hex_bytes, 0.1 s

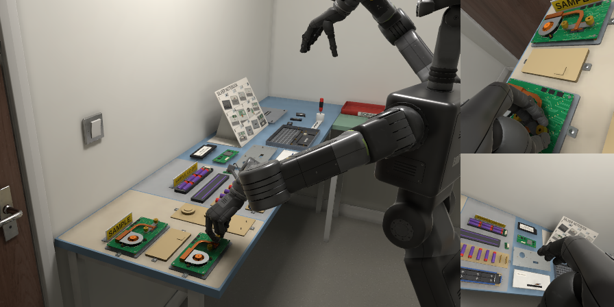R 285 174 1333, 0 100 0, -70 0 71, 96, tips 15 -12 123, 21 106 124, 4 106 125, -13 107 122, -28 104 102. L -18 690 1066, 0 100 1, 87 -1 49, 5, tips 17 -37 124, 24 -58 125, 6 -55 125, -9 -41 58, -21 -40 52. Base. Camera 725, 1 37 93, 100 -3 0

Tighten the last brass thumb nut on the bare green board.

8008008008008008000008008008008008008008008008008008008008008008008008008007F9807A77FFF8008008008008008008008097F2800800800800800800800800800
